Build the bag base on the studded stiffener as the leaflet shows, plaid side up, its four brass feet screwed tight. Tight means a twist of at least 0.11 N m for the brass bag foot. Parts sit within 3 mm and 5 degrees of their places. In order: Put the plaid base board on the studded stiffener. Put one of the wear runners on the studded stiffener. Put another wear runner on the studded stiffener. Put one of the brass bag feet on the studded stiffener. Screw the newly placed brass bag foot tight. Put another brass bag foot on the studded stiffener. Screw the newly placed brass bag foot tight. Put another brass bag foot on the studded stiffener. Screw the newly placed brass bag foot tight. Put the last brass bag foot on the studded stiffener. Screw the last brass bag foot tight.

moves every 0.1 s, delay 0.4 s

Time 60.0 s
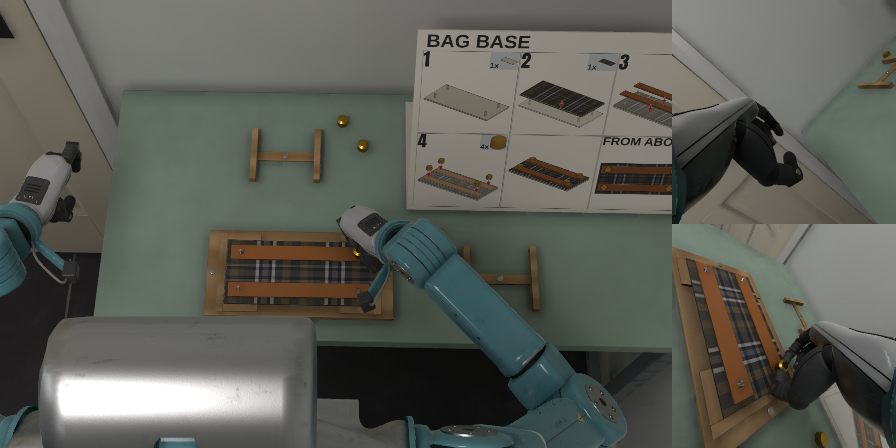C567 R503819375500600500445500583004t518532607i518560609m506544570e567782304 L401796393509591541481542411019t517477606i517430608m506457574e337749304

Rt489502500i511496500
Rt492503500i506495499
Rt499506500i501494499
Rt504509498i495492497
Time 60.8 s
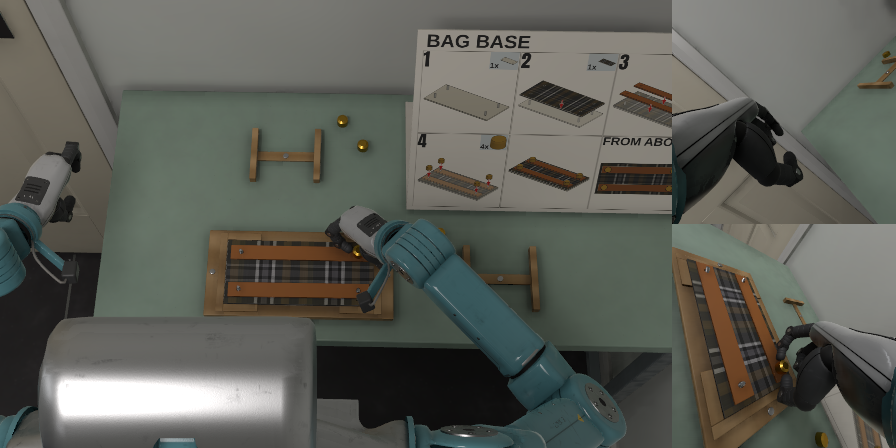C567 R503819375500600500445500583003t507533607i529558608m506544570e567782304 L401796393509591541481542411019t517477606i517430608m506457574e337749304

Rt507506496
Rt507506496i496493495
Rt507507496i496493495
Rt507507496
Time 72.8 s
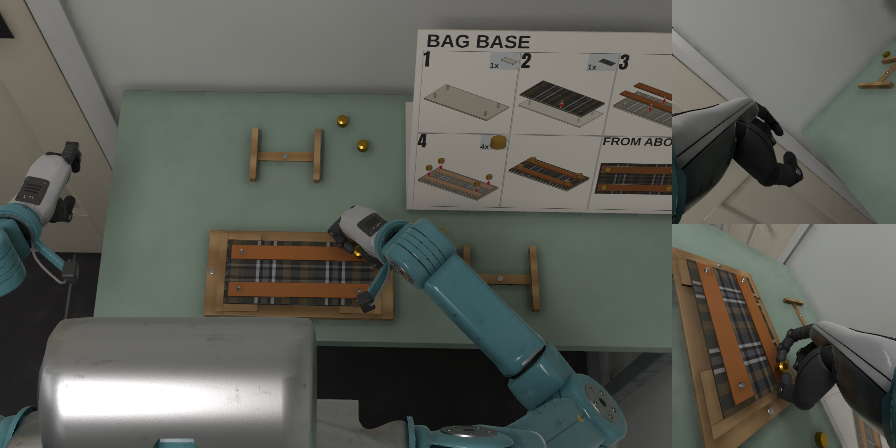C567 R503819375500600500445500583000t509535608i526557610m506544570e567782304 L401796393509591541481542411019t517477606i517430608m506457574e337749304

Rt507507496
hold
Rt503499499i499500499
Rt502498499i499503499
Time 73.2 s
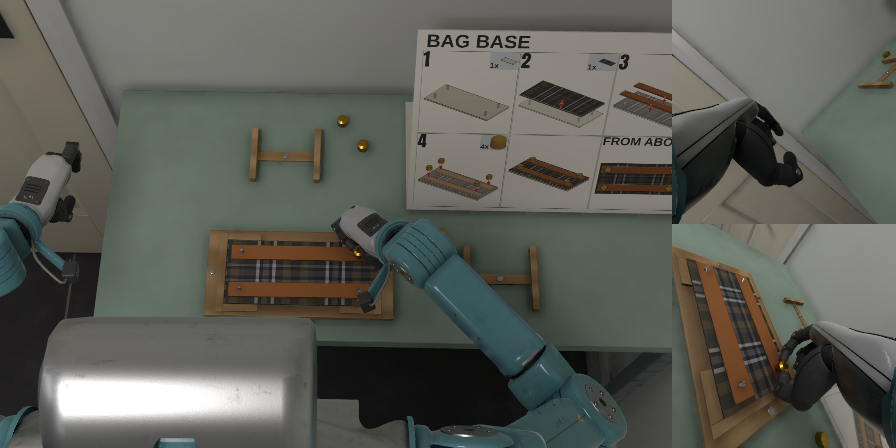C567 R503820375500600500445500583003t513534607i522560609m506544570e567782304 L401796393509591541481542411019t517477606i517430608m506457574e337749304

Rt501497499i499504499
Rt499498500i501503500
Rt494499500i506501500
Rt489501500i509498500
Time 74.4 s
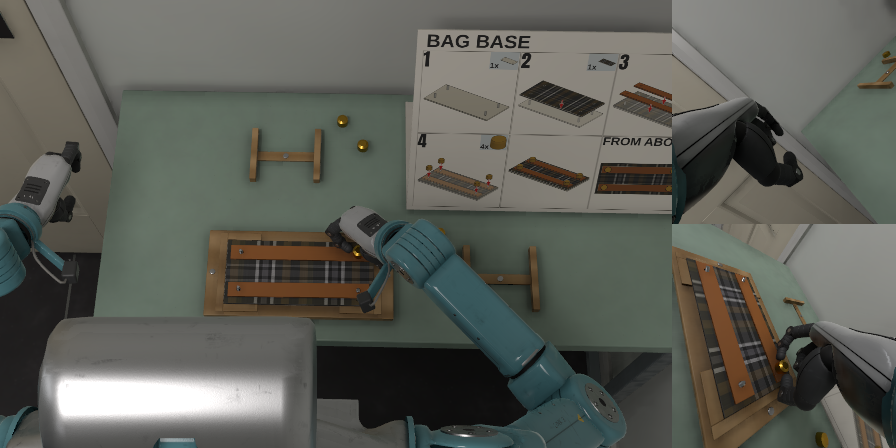C567 R503820375500600500445500583002t507534606i528559608m506544570e567782304 L401796393509591541481542411019t517477606i517430608m506457574e337749304

Rt508506496
Rt508506496i495493495
Rt508507496i496493495
Rt507507496i496492495
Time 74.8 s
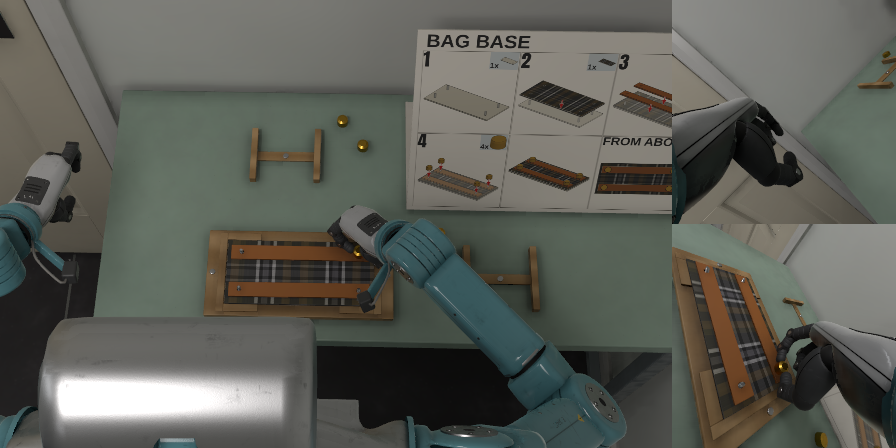C567 R503819375500600500445500583000t509535607i527557609m506544570e567782304 L401796393509591541481542411019t517477606i517430608m506457574e337749304

Rt506508496
Ri500492496
Rt502499499i500502499
Rt501497499i499504499
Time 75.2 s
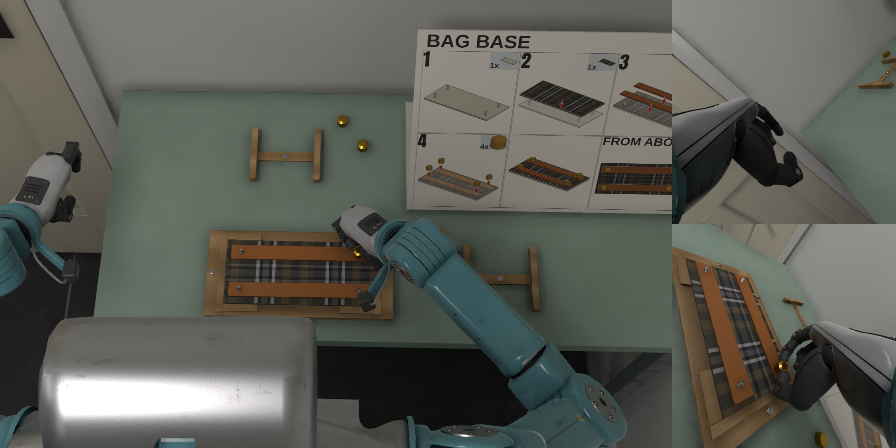C567 R504819375500600500445500583003t514533607i521560610m506544570e567782304 L401796393509591541481542411019t517477606i517430608m506457574e337749304

Rt500497500i500504500
Rt495498500i504502500
Rt490501500i508499500
Rt488502500i510496500
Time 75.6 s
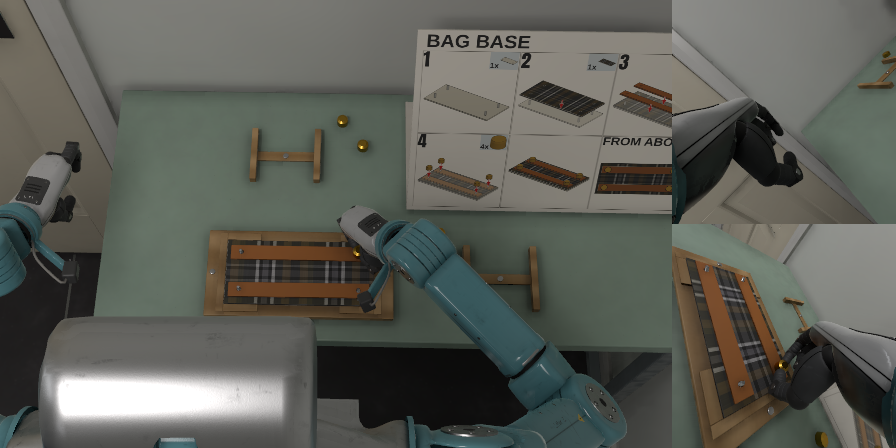C567 R504820375500600500445500583004t519532607i518560609m506544570e567782304 L401796393509591541481542411019t517477606i517430608m506457574e337749304

Rt491503500i507495500
Rt498505500i502494499
Rt504508499i497492498
Rt507510498i495491497
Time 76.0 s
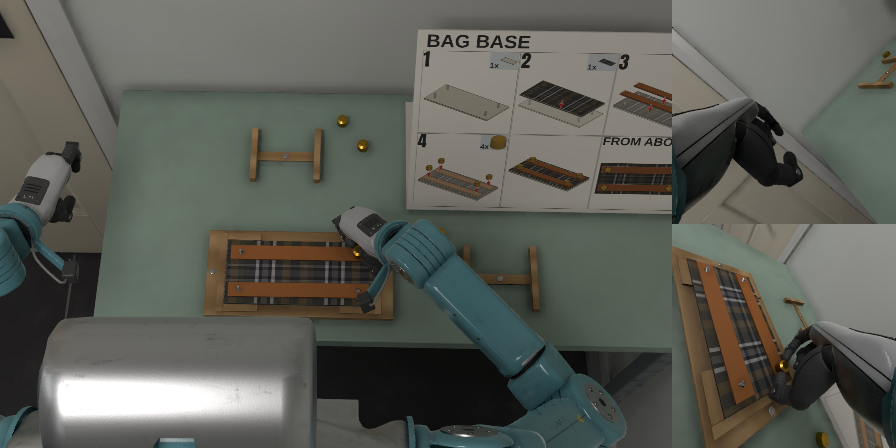C567 R503820375500600500445500583009t514530606i522564609m506544570e567782304 L401796393509591541481542411019t517477606i517430608m506457574e337749304

Rt506506498
Rt506505497
Rt507505497i495493496
Rt507505497
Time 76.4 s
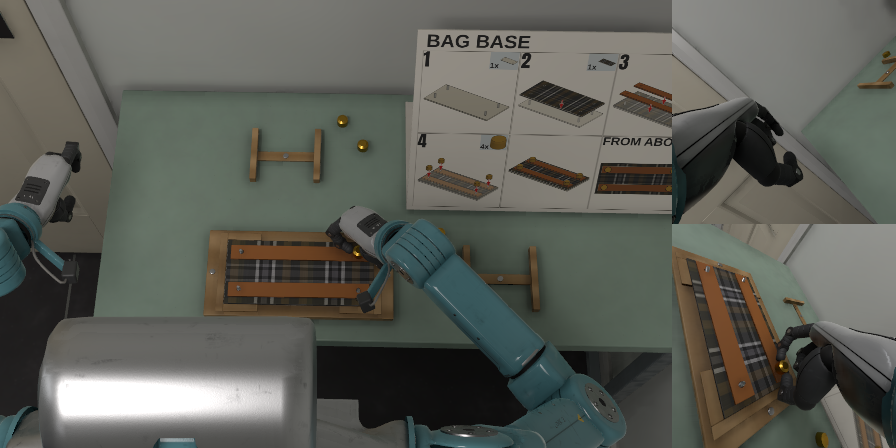C567 R503820375500600500445500583000t508535606i528557608m506544570e567782304 L401796393509591541481542411019t517477606i517430608m506457574e337749304

Rt508506497i495494496
Ri495493495
Rt507507496
Rt507507496
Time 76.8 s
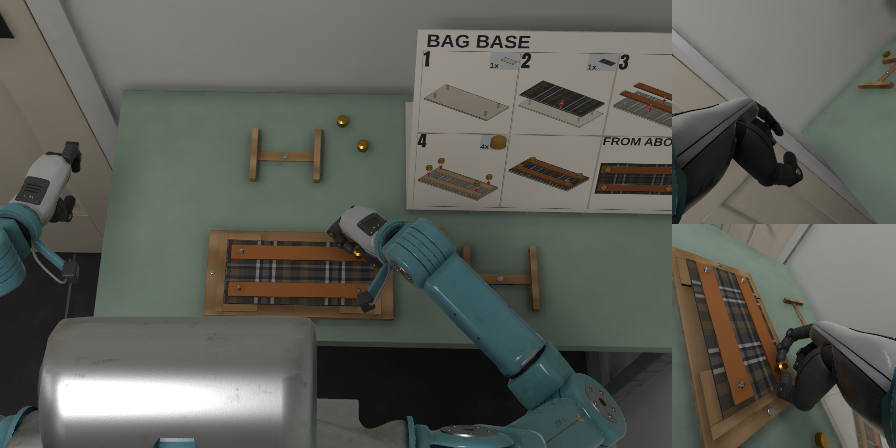C567 R503819375500600500445500583001t510535607i526557609m506544570e567782304 L401796393509591541481542411019t517477606i517430608m506457574e337749304

Ri500492496
Rt503499499i499500499
Rt502498499i499504499
Rt501497499i499504499
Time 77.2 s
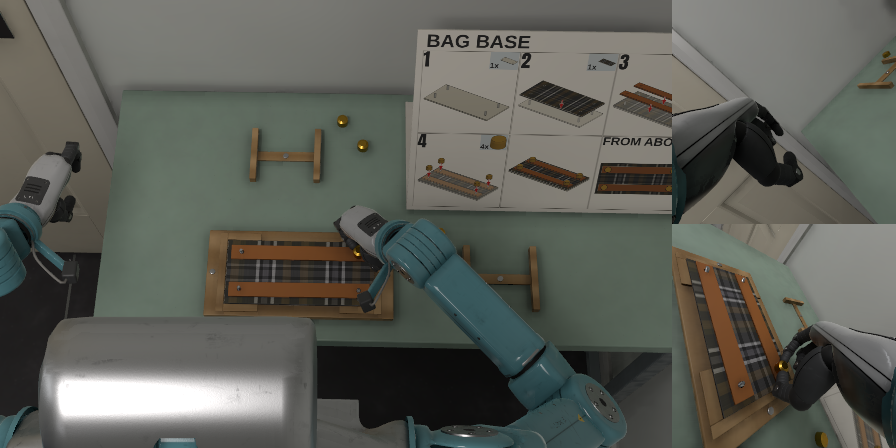C567 R503819375500600500445500583003t515533607i520560610m506544570e567782304 L401796393509591541481542411019t517477606i517430608m506457574e337749304

Rt498498500i502503500
Rt492500500i506500500
Rt489502501i510497500
Rt489502500i509496499
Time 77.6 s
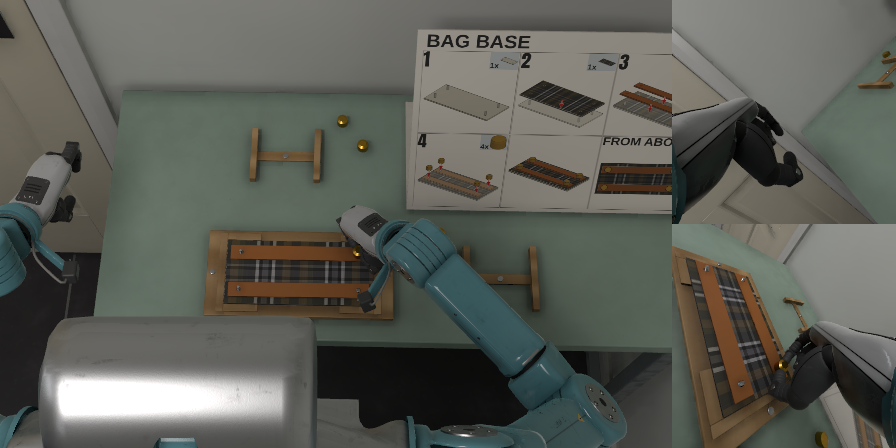C567 R504820375500600500445500583006t519532607i518561609m506544570e567782304 L401796393509591541481542411019t517477606i517430608m506457574e337749304

Rt495504500i504495499
Rt501507499i498492498
Rt506509498i495490497
Rt507507498i495492497
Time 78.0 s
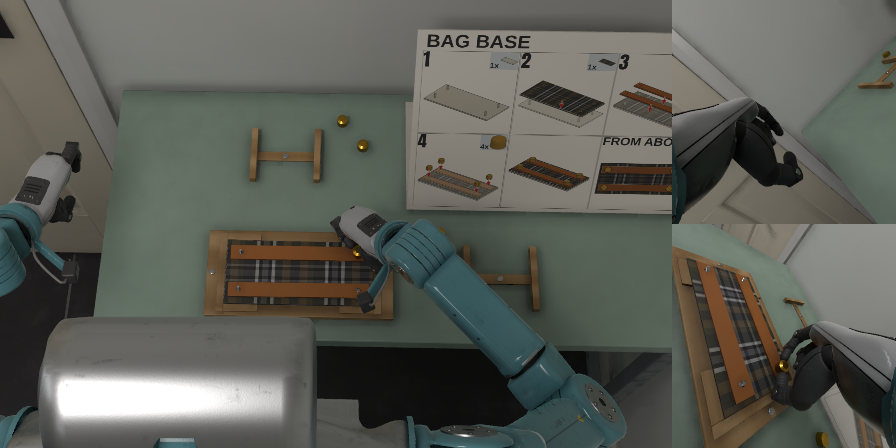C567 R503820375500600500445500583008t512531606i524563609m506544570e567782304 L401796393509591541481542411019t517477606i517430608m506457574e337749304

hold
Rt507506497
Rt507506497i495493496
Rt508506497
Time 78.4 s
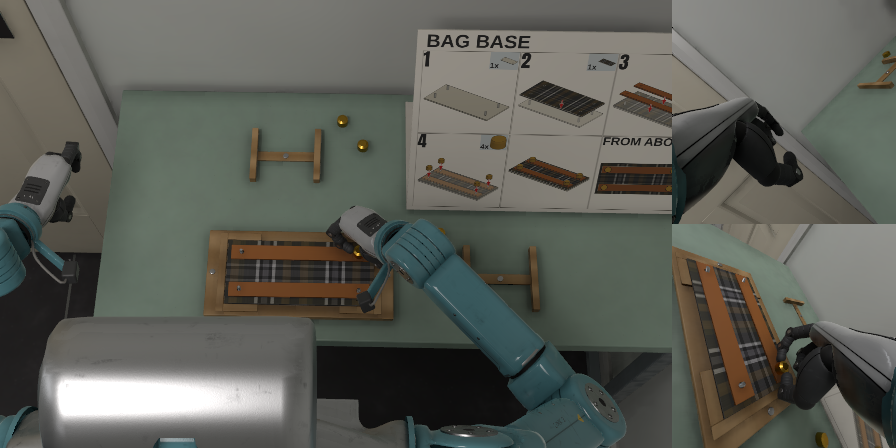C567 R503820375500600500445500583000t508535607i527557608m506544570e567782304 L401796393509591541481542411019t517477606i517430608m506457574e337749304

Rt508507496i495493496
Rt508507496
Rt507508496i498492496
Ri499492496
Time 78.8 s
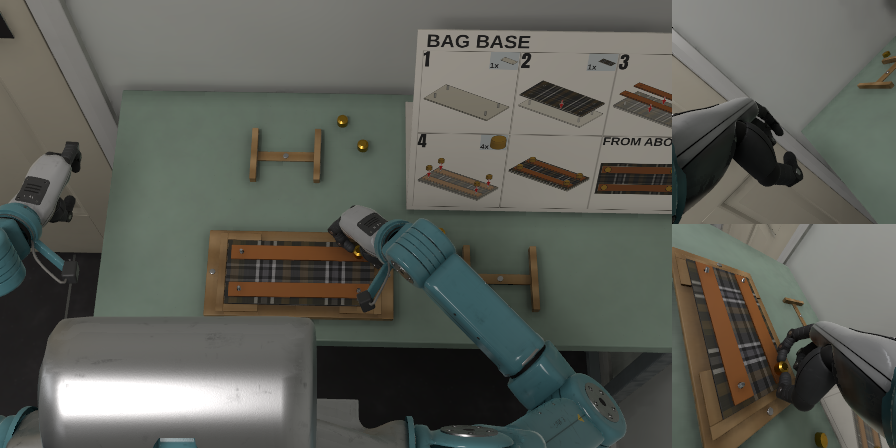C567 R503819375500600500445500583001t510534607i525558609m506544570e567782304 L401796393509591541481542411019t517477606i517430608m506457574e337749304

Rt502499499i498500499
Rt502499499i499502499
Rt502497499i500504499
Rt500498500i501503500
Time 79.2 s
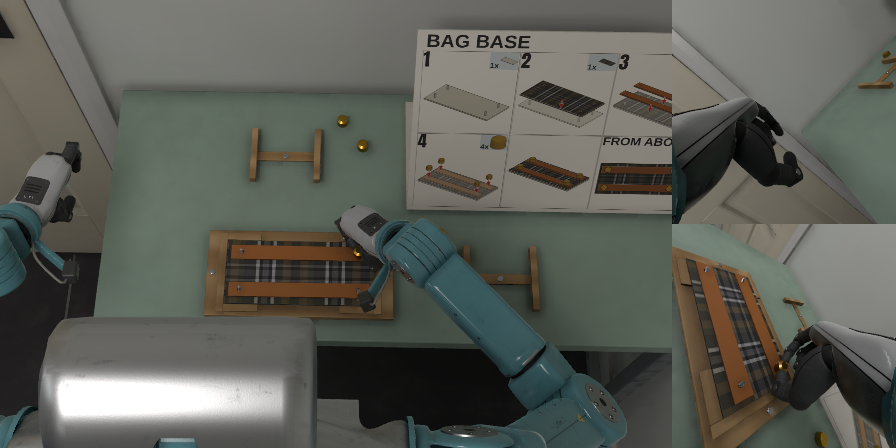C567 R504819375500600500445500583004t517533607i520560609m506544570e567782304 L401796393509591541481542411019t517477606i517430608m506457574e337749304

Rt494499500i505501500
Rt489501500i509498500
Rt488502500i510496500
Rt493503500i506495500
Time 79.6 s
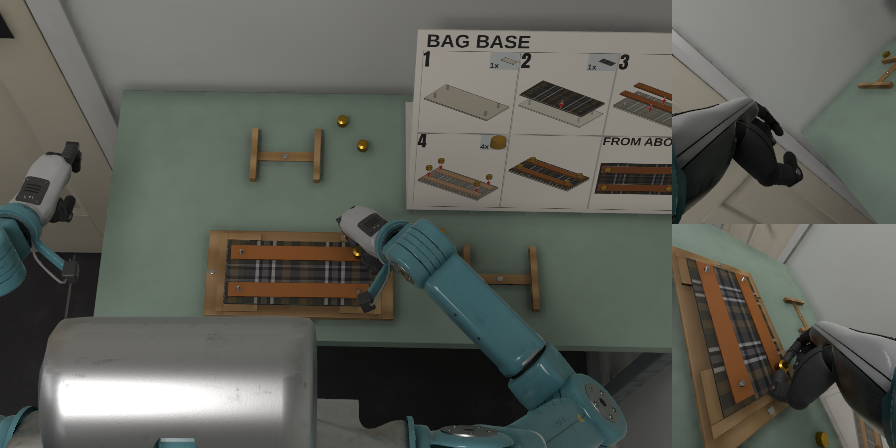C567 R503820375500600500445500583007t519531606i518562608m506544570e567782304 L401796393509591541481542411019t517477606i517430608m506457574e337749304

Rt499506500i500494499
Rt505509498i496492497
Rt506510497i494491496
Rt506506498
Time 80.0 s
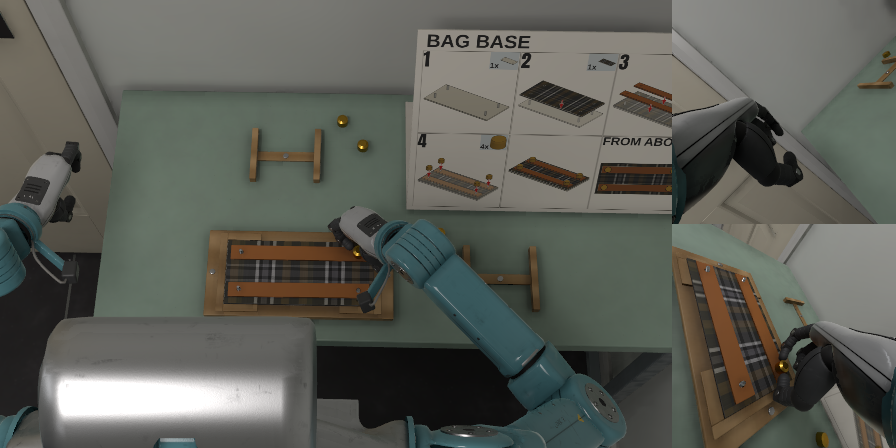C567 R503820375500600500445500583007t509531606i527562609m506544570e567782304 L401796393509591541481542411019t517477606i517430608m506457574e337749304

Rt507505498i496493497
Ri496493496
Rt507506497
Rt507506496i495493495
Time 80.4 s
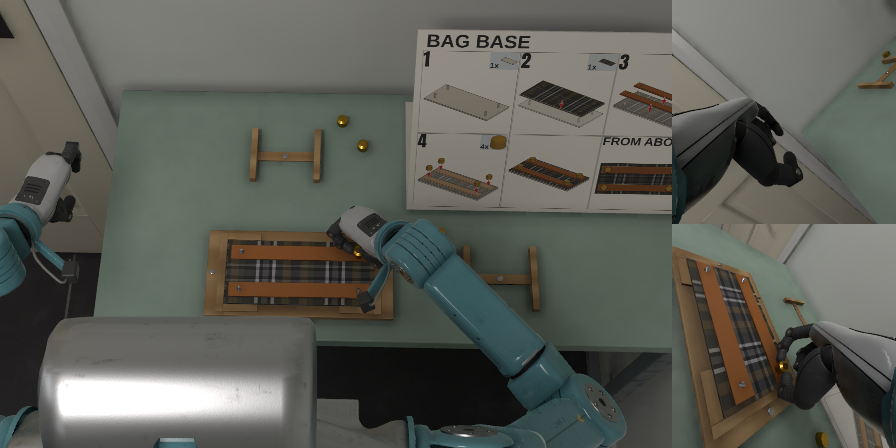C567 R503820375500600500445500583000t508536607i527557608m506544570e567782304 L401796393509591541481542411019t517477606i517430608m506457574e337749304

Rt508507496
Ri496493496
Rt506508496
Rt505508496
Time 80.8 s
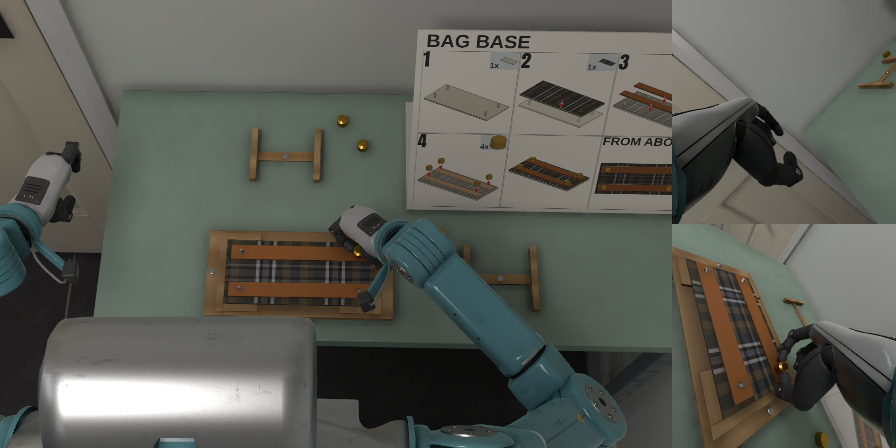C567 R503819375500600500444500583002t511534607i525558609m506544570e567782304 L401796393509591541481542411019t517477606i517430608m506457574e337749304

Rt503499499i499501499
Rt502497499i499504499
hold
Rt497498500i503502500
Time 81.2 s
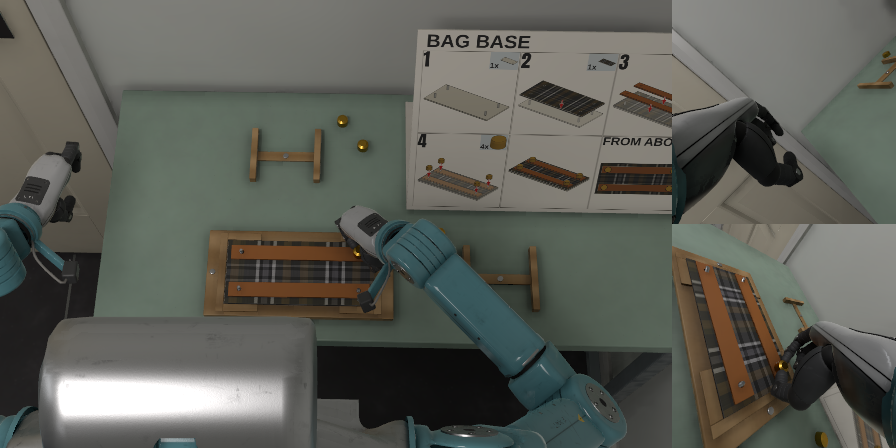C567 R504819375500600500445500583004t516533607i519560609m506544570e567782304 L401796393509591541481542411019t517477606i517430608m506457574e337749304

R500500500t492500500i508500500
Rt488502500i510497500
Rt490503500i508496499
Rt496505500i503494499
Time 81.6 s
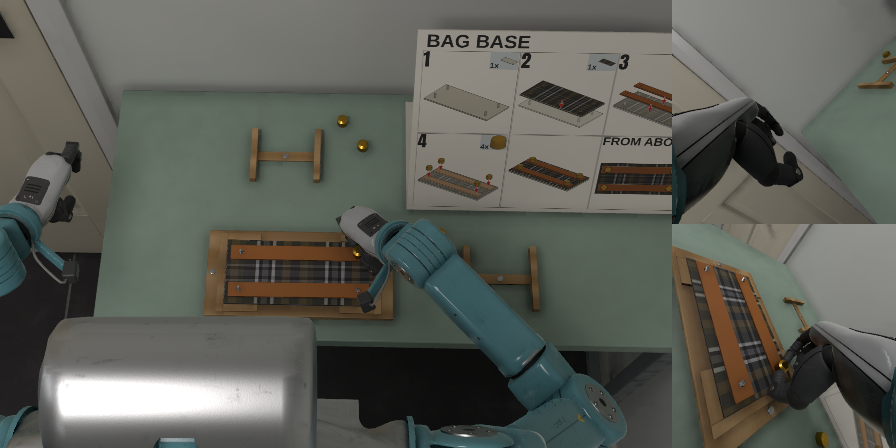C567 R503820375500600500445500583008t519530606i518563608m506544570e567782304 L401796393509591541481542411019t517477606i517430608m506457574e337749304

Rt502507499i497492498
Rt506509498i495490497
Rt507506498
Ri496493497
